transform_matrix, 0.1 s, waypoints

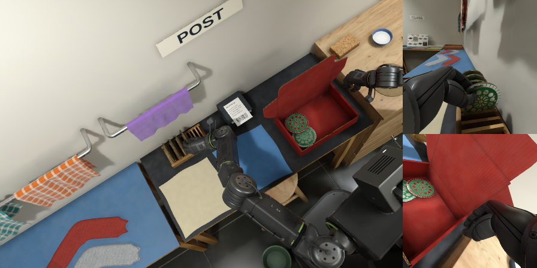R 395 -345 152, 1 0 -100, 100 9 0, 4, tips 13 31 105, 18 47 105, 3 48 106, -11 48 102, -23 50 92. L 733 246 97, 72 11 -68, -3 -98 -19, 1, tips 13 -32 104, 18 -46 104, 3 -46 105, -10 -46 102, -23 -43 92. Base. Camera 138 340 1502, 38 -10 -92, -67 -72 -19
right matrix: -0.087 0.996 0.005 0.395 0.996 0.087 -0.003 -0.345 -0.003 0.005 -1.000 0.152; gripper: 0.004; thumb: 0.013 0.031 0.105; index: 0.018 0.047 0.105; middle: 0.003 0.048 0.106; ring: -0.011 0.048 0.102; little: -0.023 0.050 0.092
left matrix: 0.688 -0.028 0.725 0.733 -0.158 -0.981 0.112 0.246 0.708 -0.192 -0.680 0.097; gripper: 0.001; thumb: 0.013 -0.032 0.104; index: 0.018 -0.046 0.104; middle: 0.003 -0.046 0.105; ring: -0.010 -0.046 0.102; little: -0.023 -0.043 0.092
base: 0.000 0.000 0.000

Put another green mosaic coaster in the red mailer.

right matrix: -0.088 0.996 0.006 0.395 0.996 0.088 -0.003 -0.345 -0.003 0.005 -1.000 0.152; thumb: 0.013 0.031 0.104; index: 0.018 0.047 0.106; ring: -0.011 0.049 0.102; little: -0.023 0.051 0.092
left matrix: 0.688 -0.024 0.725 0.733 -0.153 -0.982 0.113 0.246 0.709 -0.189 -0.679 0.124; gripper: 0.000; thumb: 0.014 -0.046 0.098; index: 0.018 -0.040 0.101; middle: 0.004 -0.039 0.102; ring: -0.010 -0.044 0.101; little: -0.022 -0.043 0.092
base: 0.000 0.000 -0.001
